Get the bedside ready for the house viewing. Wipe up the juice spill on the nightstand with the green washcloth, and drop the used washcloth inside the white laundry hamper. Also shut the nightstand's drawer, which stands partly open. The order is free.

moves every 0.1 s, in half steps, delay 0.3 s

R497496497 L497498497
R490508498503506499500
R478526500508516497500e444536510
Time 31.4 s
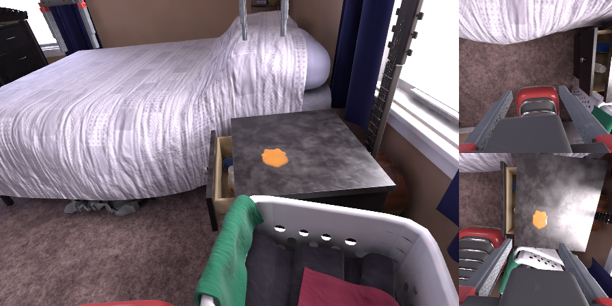C535 R523535413500600500600500502080e491472376 L397534434500600500600500502080e381472388

R463548500513528495500e406562520
R450566495516536493500e380582524
R442580489516542492500e375592516 Le500500504
R441586485516546492500e376588501 Le498500504
R441586485517548490500
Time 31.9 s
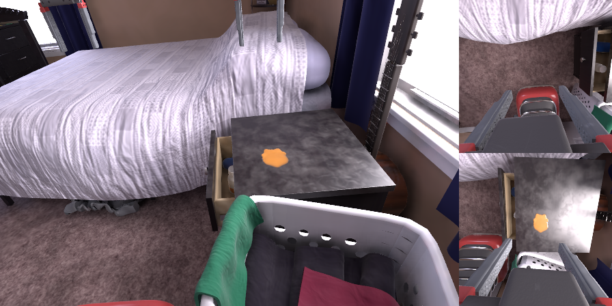C535 R521538414501600504600499496080e484476378 L397534434500600500600500502080e381472388

R443586485519548490500e389580476
R442584489519546490500e392574469
R443584487519546490500e397572462
R444582488520546489500e399570457
R444582490519546490500e402562454
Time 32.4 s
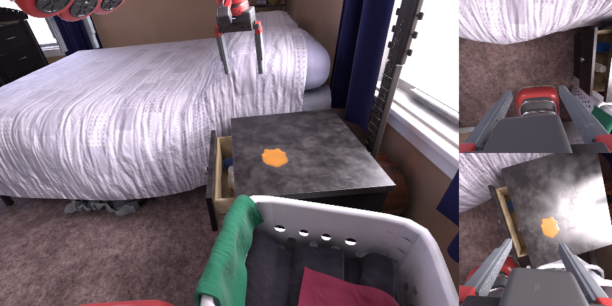C535 R508557412510598516593497462080e461493378 L397534434500600500600500502080e381472388

R444582490519546490500
R444582490521546491500
R445580491522546489500e415550450
R444582490522546489500e419552450
R444580490522548489500
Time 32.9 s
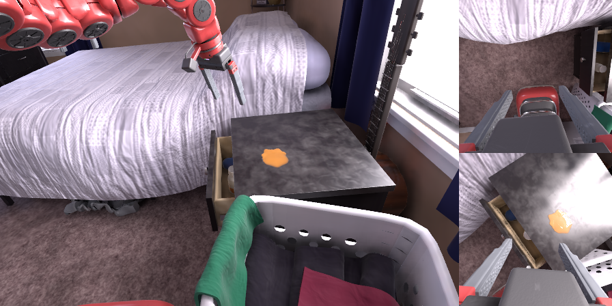C535 R498572411521595523578498437080e441506370 L397534434500600500600500502080e381472388

R442584489521546491500
R441582491521546491500
R442582489521546491500
R441580491523546492500
R441580491523546492500
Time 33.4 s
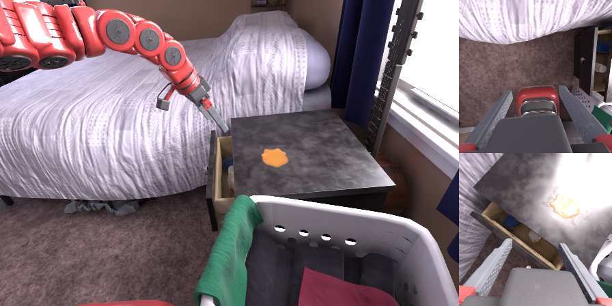C535 R487590409537589526551504414080e425515361 L397534434500600500600500502080e381472388

R439584490523544492500
R439584490523544492500
R446578489521542491500
R457566489520538493500
R472548489515530495500
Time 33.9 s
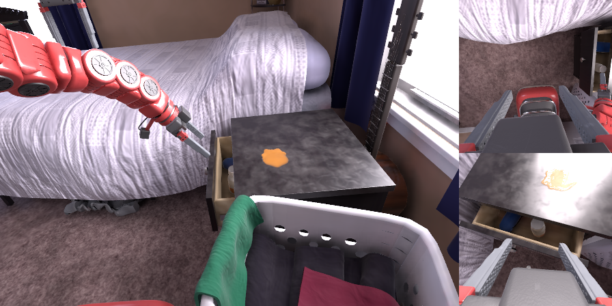C535 R475607407550583524523514404080e417525355 L397534434500600500600500502080e381472388

hold
R494510493504510500500
hold
R498498499
hold
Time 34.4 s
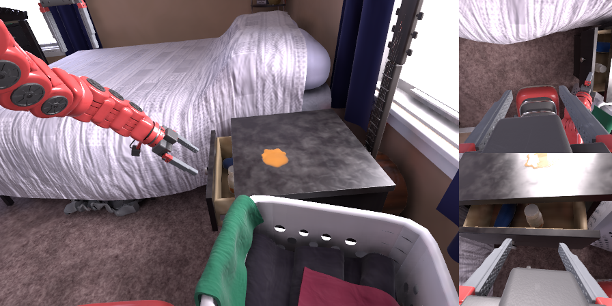C535 R468618405558578521503524403080e419533353 L397534434500600500600500502080e381472388

hold
R498502499 L499502497
R499514497e502514505 L499514497e499518502
R501532498e502532505 L499532497e499536502
R499552497e505550504 L501552498e499554502
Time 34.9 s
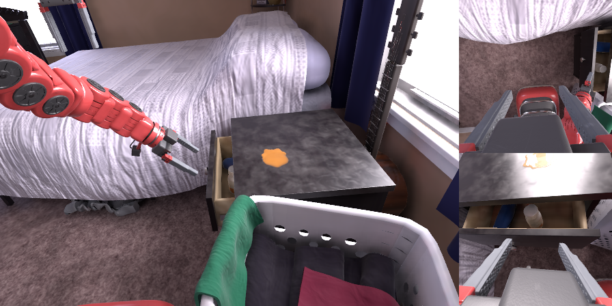C535 R468619405558578521502524403080e419534353 L397534434500600500600500502080e381472388

R500564500e512560507 L501564498e499564502
R500566500e512562507 L501566498e499564502
R500558500e507560505 L499558497e499560502
R501556498e504558502 L499556497e499558502
R499552497e502556501 L499552497e499556502
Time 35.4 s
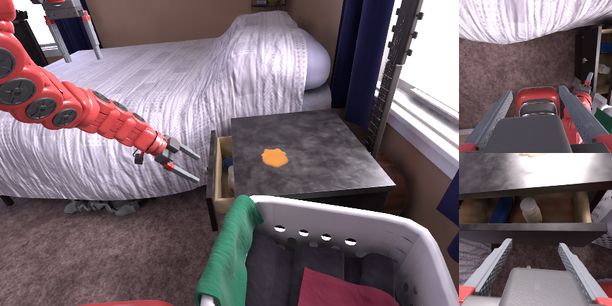C535 R468627405558578521502524403080e420540353 L397543434500600500600500502080e381479388

R501550498e501554503 L499550497e499554502
R499540497e492550499 L499542497e498548504
R501526498e490536498 L499526497e498534504
hold
R500502500
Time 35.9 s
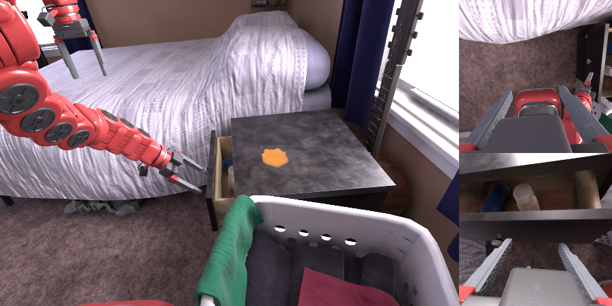C535 R468639405558578521502524403080e421551354 L397554434500600500600500502080e381490388

hold
hold
R513498499
R526498500
R537498500
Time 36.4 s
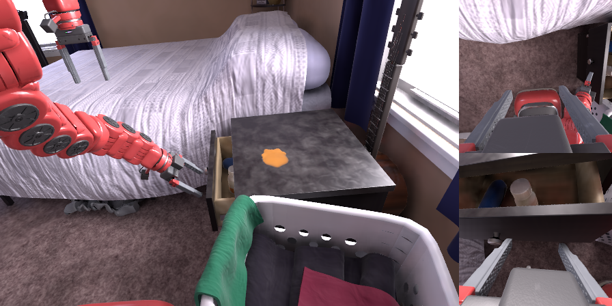C535 R468641405558578521502524403080e419556353 L397557434500600500600500502080e381494388

R541498500
R541498500
R541498500
R549498501
R556498501
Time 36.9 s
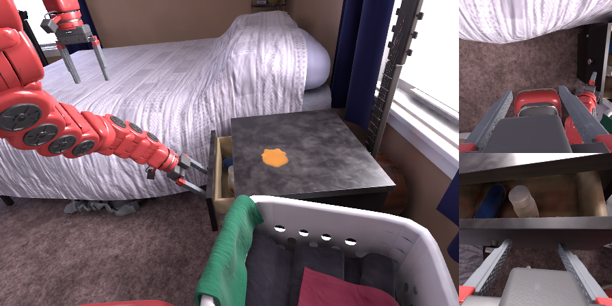C535 R473641405558578521502524403080e422556354 L397557434500600500600500502080e381495388

R553498502 L501498498
R554498500 L501498498
R554498500
R554498500
R554498500 L501498498
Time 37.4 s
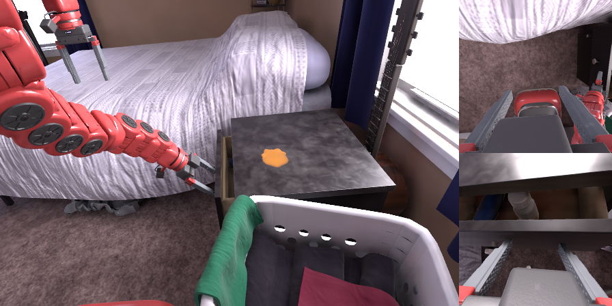C535 R480641406558579521502524403080e426556354 L397557434500600500600500502080e381495388

R552498500
R552498500
R552498500
R552496500
R550496499
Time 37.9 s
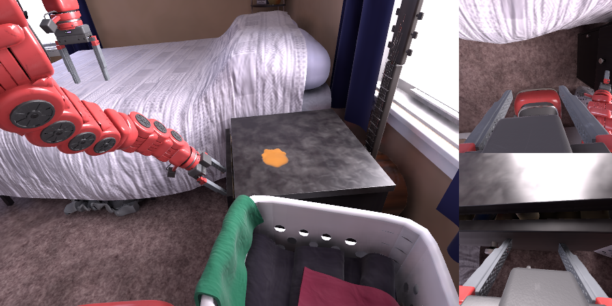C535 R489642406558579521502524403080e432557356 L397557434500600500600500502080e381495388

R539496499
hold
hold
hold
hold
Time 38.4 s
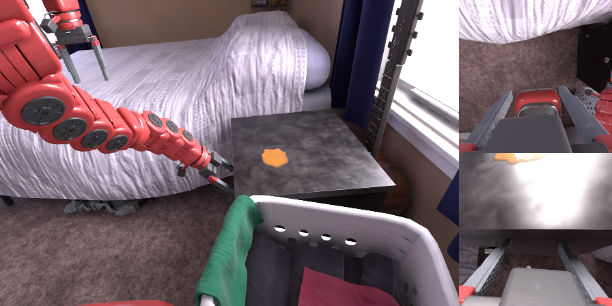C535 R496642406557579521502524403080e438557357 L397557434500600500600500502080e381495388

R513496499
R516496498
R516496498
R516496498
R516496498
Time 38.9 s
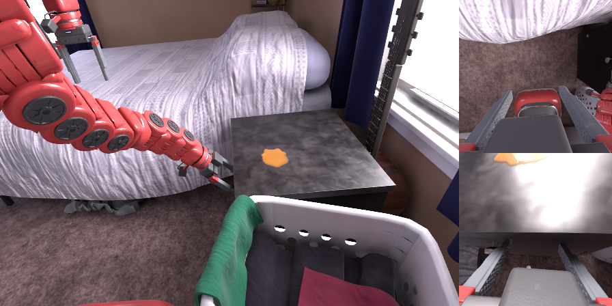C535 R497642406557579521502524403080e439557357 L397557434500600500600500502080e381495388

R516496498
R516496498
R516496498
R516496498
R516496498
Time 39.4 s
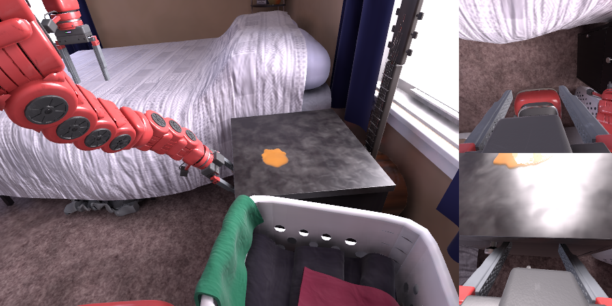C535 R498642406557579521502524403080e440557357 L397557434500600500600500502080e381495388

hold
R518496499
hold
R520496499
hold
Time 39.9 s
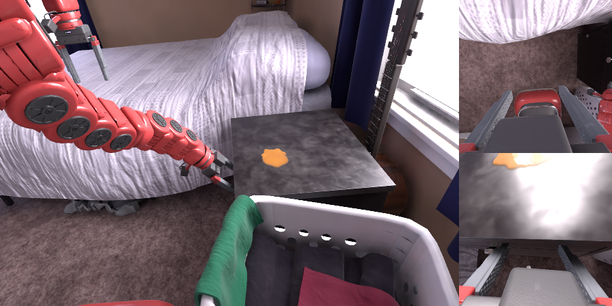C535 R498642406557579521502524403080e440557357 L396557434500600500600500502080e381495388

hold
R502480494
R482462491
R455434477500500494500
R430414460501502498500
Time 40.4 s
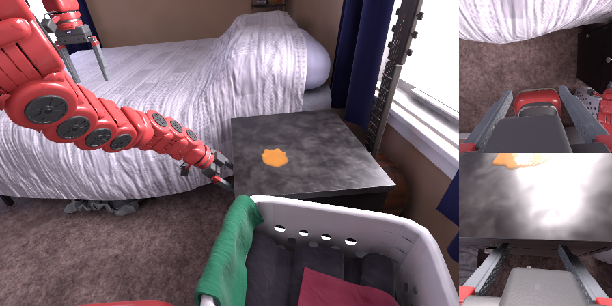C535 R498642406557579521502524403080e440557357 L396557434500600500600500502080e381495388

R430406433499504508500
R451406409496508520500 L496498498
R483414383492512529500
R507424367492514536500e485434483
R517430362492514540500e521460474
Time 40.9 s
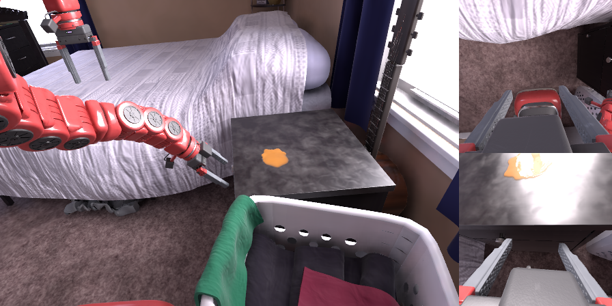C535 R489628401556580521501525403080e424552353 L397557434500600500600500502080e381494388

R520428368494512541500
R521424375494512541500e561474488 L499498497
R521424379494512541500e576476499 L499498497
R522424377493512543500e595474511
R521424375493512543500e613466525
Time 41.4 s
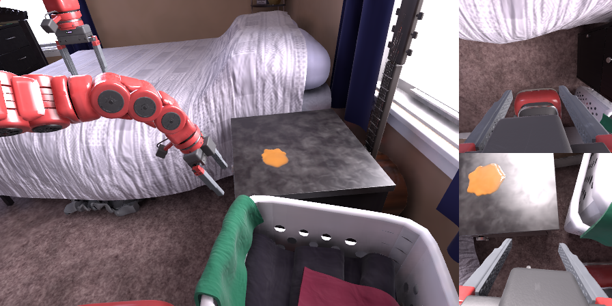C535 R490615377538591514489519403080e419540349 L397557434500600500600500502080e381495388

R520424372493512545500e631458534
R520426372494512545500e650452535
R515442374494514547500e665446531
R509462376494514545500e666444516
R505494388497510533500e629466492
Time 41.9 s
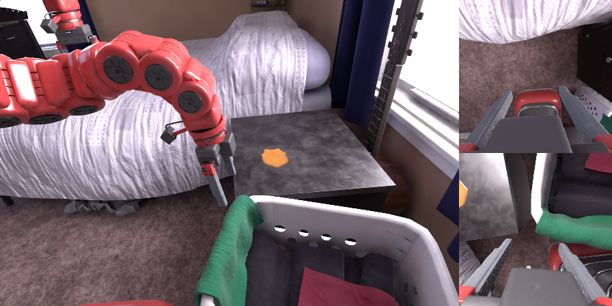C535 R495599351510599508476510403080e437534351 L397557434500600500600500502080e381494388

R500522405e582494473
R495542427498502510500
R491548447
R495536470
hold
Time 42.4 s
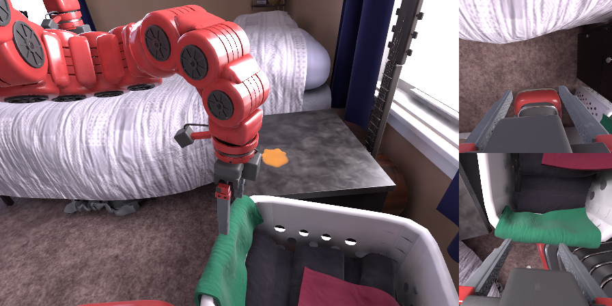C535 R497596329487599506468502405080e464526352 L397557434500600500600500502080e381495388

R499506493
hold
hold
hold
hold
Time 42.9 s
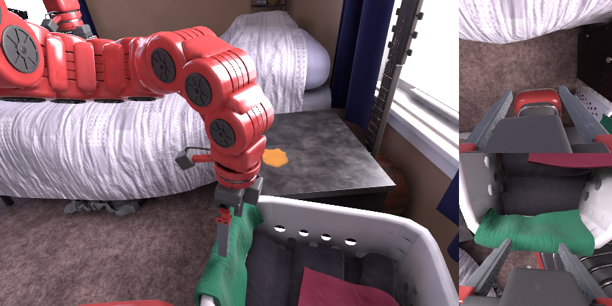C535 R496602324486599505468500405080e466530349 L397557434500600500600500502080e381495388

hold
hold
R498496499
hold
hold
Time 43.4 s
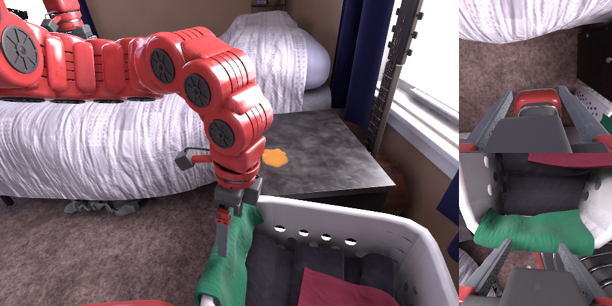C535 R496602324486599505468500405080e466530348 L397557434500600500600500502080e381495388

hold
R497498497
R494500498
R493504497500498500500
R490506498502496501500
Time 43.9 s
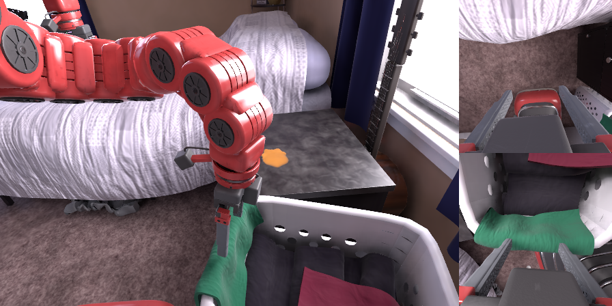C535 R496602324486599505468500405080e466530349 L397557434500600500600500502080e381495388

R488508497
R490508498502496501500
R494510498500498500500
R496512498
R498512499
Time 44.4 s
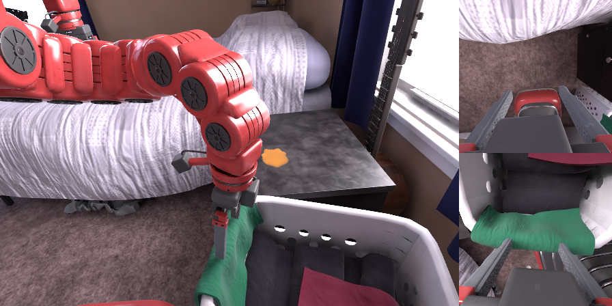C535 R494603324486599505470501405080e465530348 L397557434500600500600500502080e381495388

R498512499
R499512497
R501512498
R498498499
hold
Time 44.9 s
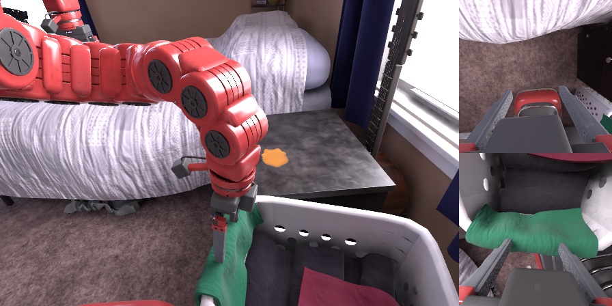C535 R494605324486599505470500405080e464531348 L397557434500600500600500502080e381495388

R500498500
hold
hold
hold
hold
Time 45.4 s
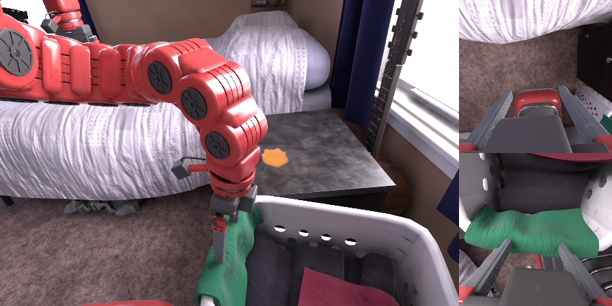C535 R494606324486599505470500405080e464532348 L397557434500600500600500502080e381495388

R501500498
R499500497500500500490
R499500497500500500490
R499500497500500500490
R498500499500500500490
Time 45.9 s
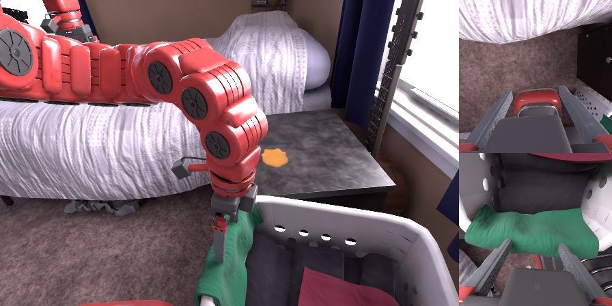C535 R494606324486599505470500405080e464532348 L397557434500600500600500502080e381495388

R498500499500500500490
R498500499500500500490
R498500499500500500490
R500500500500500500490
R500500500500500500490
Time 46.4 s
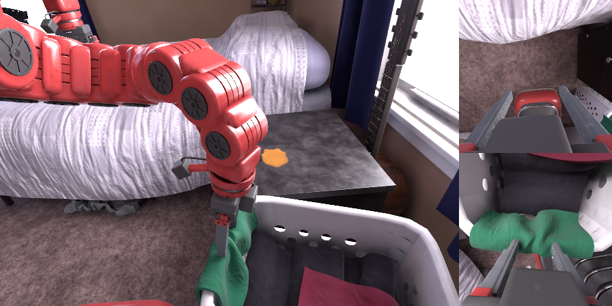C535 R494606323486599505470500405051e464532348 L397557434500600500600500502080e381495388

R501500498500500500490
R499500497502500501490
R499500497502500501490
R498500499500500500490
R498500499500500500490
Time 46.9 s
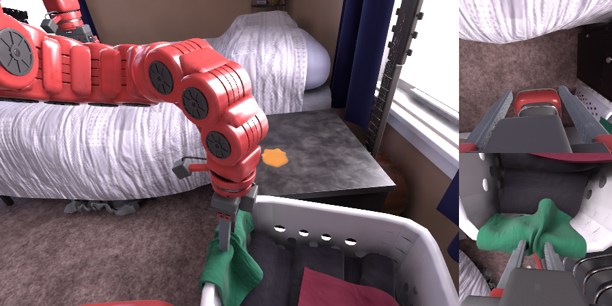C535 R494606324486599504470500405026e464532348 L397557434500600500600500502080e381495388

R498500499500500500492
R498500499500500500493
R498500499500500500495
R498500499500500500495
R498500499500500500495
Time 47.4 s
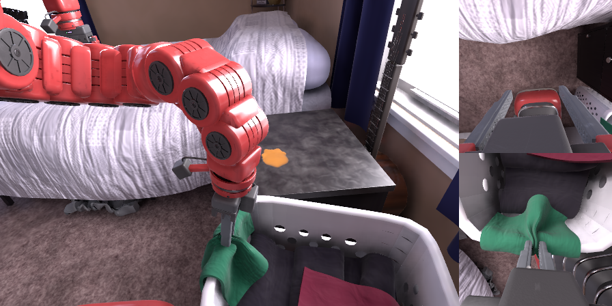C535 R494606324485599505470500405010e464532348 L397557434500600500600500502080e381495388

R498500499500500500495
hold
hold
hold
hold
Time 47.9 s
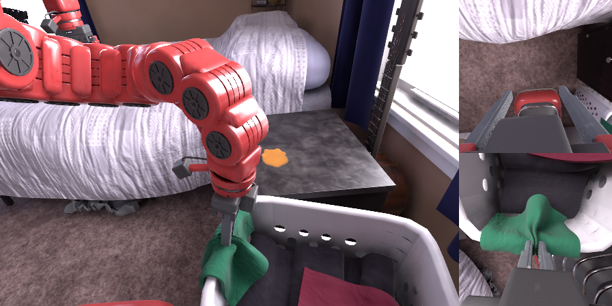C535 R494606324485599504470500405009e464532348 L397557434500600500600500502080e381495388

R513482501501500498500
R526464504500500494500
R549436512498498488500
R563418519495498485500e525452530
R574410535495494481500e525444538
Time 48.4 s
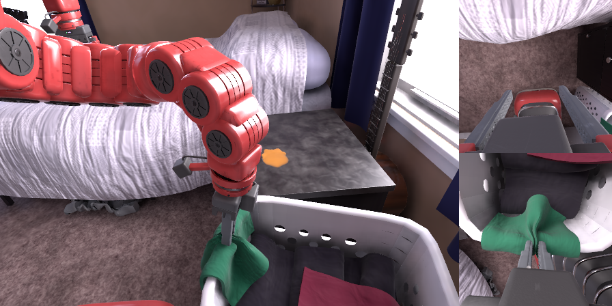C535 R495605324486599504470500405009e465532348 L397557434500600500600500502080e381495388

R580414552496486477500e516444545
R576428574497476475500e497454550
R574442593499468471500e482470549
R569454606499464471500
R566460613499462470500e470492542
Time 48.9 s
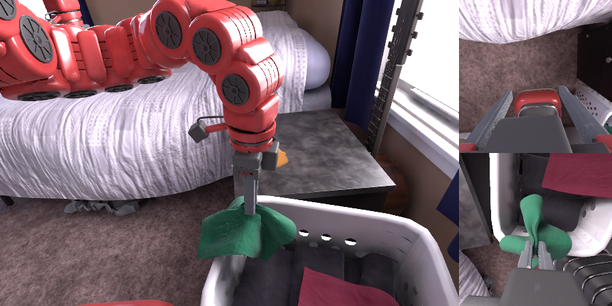C535 R506591328495600502473500404009e469524353 L397557434500600500600500502080e381495388

R564466617499462470500e470502535
R563472616499460470500e472504532
R557482619500460474500
R553492623502458479500
R552502627502456484500e512516518
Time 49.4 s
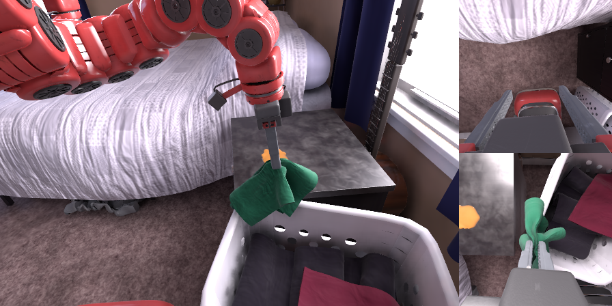C535 R522581351516599501498501400009e465520362 L397557434500600500600500502080e381495388

R548512630505454489500e530520512
R545526628503452493500e539520510
R539538622504452495500e545518506
R532554606505456493500e544522498
R527566587507464494500
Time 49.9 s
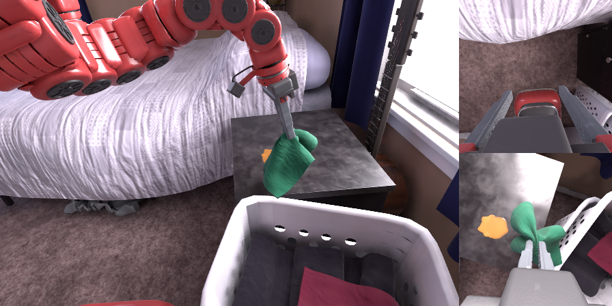C535 R533581376526596507527499404008e466521367 L397557434500600500600500502080e381495388

R518580561507476494500
R512590539507486494500
R506598522
R501600509506496496500
R497590501504498495500
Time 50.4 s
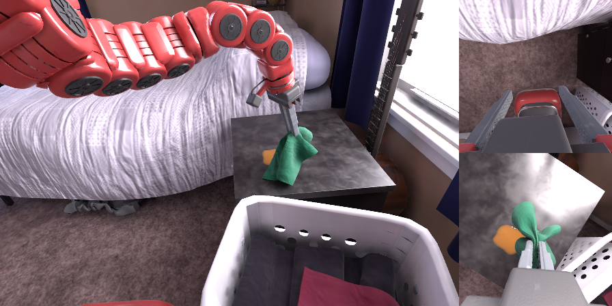C535 R540594394527595514549499413008e474526367 L397557434500600500600500502080e381494388

R497574497
R497548497
R500524496503500499500
hold
hold
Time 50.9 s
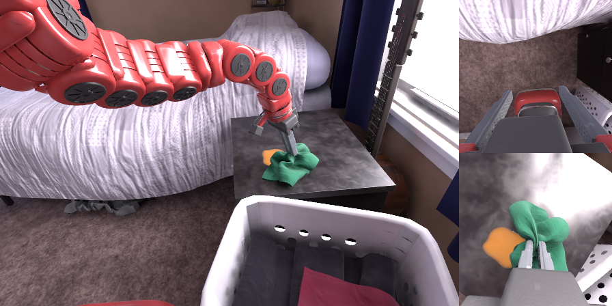C535 R540610397529594517551500414008e477535362 L397557434500600500600500502080e381494388

hold
R499498502
R504498523
R506500548
R491500576
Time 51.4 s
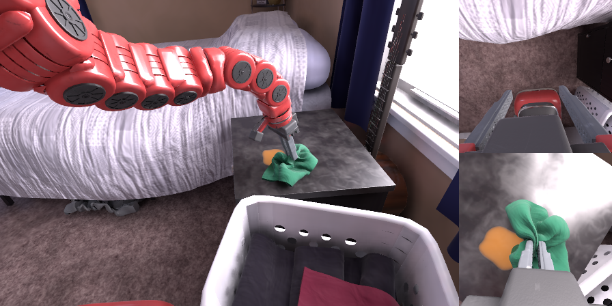C535 R540614396529594518551500414008e478537361 L397557434500600500600500502080e381494388

R470500594
R440502599
R422502596
R405502580
R398502560
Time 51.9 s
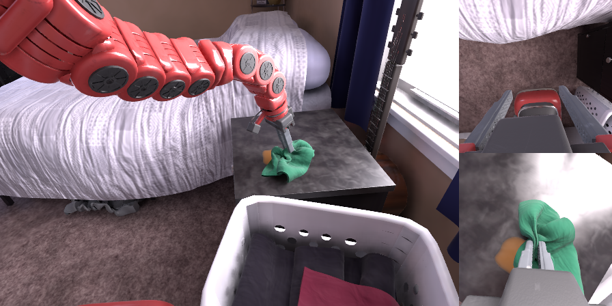C535 R540614407529594517551500414008e482535364 L397557434500600500600500502080e381494388

R407502522
R425500482
R465500438
R501502408
R539500393
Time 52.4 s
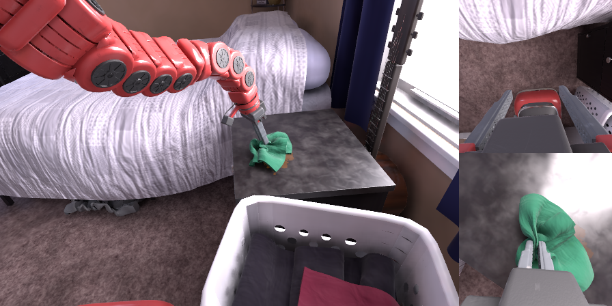C535 R521615421529594518551501414008e472535372 L397557434500600500600500502080e381494388

R566500391
R586500401
R599500417
R595500448
R578500484
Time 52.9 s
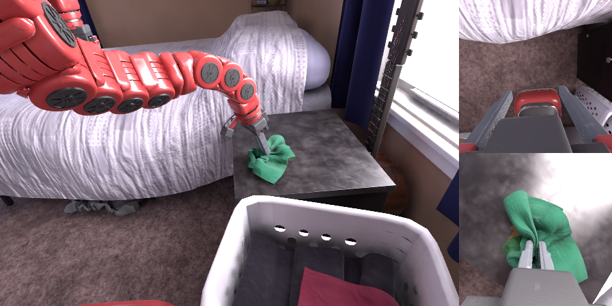C535 R524615405529594518551501414008e463539366 L397557434500600500600500502080e381494388

R537500526
R493498564
R451500588
R426500602
R412500600
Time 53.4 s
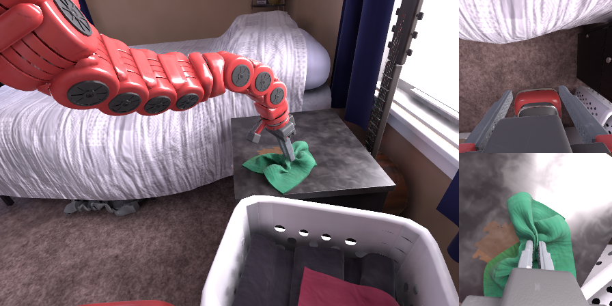C535 R539616399529594517551500414008e477539361 L397557434500600500600500502080e381494388

R406500591
R417502561
R440500525
R485500474
R523500434
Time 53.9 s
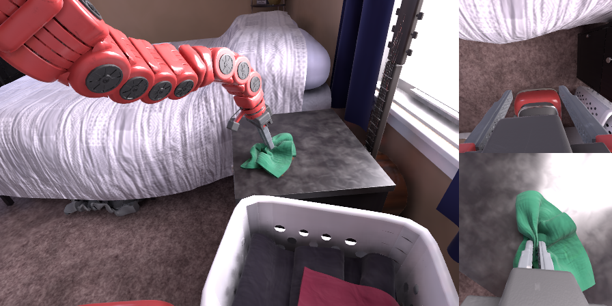C535 R524617418529594517551500414008e473537370 L397557434500600500600500502080e381494388

R556502404
R582498395
R592502391
R598500393
R602502399
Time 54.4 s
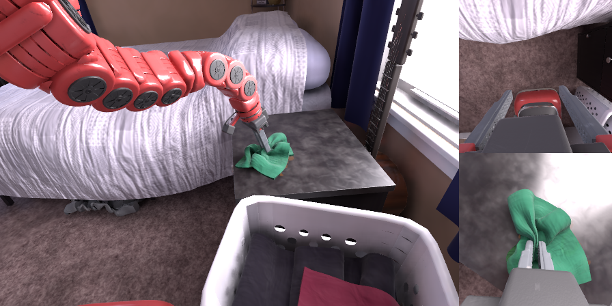C535 R525617411529594518551501414008e467539368 L397557434500600500600500502080e381494388

R600502409
R574500435
R542500461
hold
hold
